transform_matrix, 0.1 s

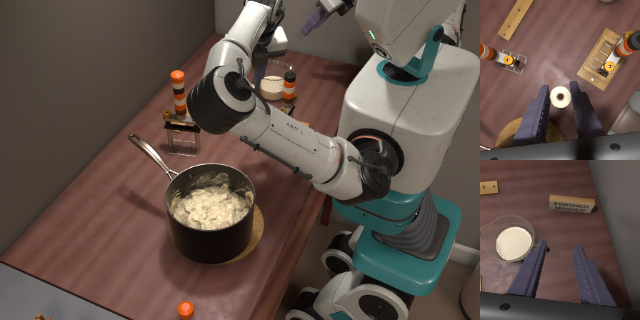R 432 -362 212, 55 -10 -83, -18 -98 0, 40. L 403 50 257, 24 -20 -95, -66 -75 -1, 29. Base. Camera -90 881 941, 38 -61 -69, -85 -53 0
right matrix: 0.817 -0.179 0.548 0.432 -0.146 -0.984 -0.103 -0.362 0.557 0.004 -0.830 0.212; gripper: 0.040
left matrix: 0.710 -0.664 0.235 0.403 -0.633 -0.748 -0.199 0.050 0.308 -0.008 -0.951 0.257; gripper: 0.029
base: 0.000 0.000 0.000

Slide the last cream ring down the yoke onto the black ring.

right matrix: 0.817 -0.178 0.548 0.432 -0.146 -0.984 -0.102 -0.362 0.557 0.003 -0.830 0.212
left matrix: 0.709 -0.665 0.234 0.384 -0.633 -0.747 -0.204 -0.002 0.310 -0.003 -0.951 0.266; gripper: 0.000
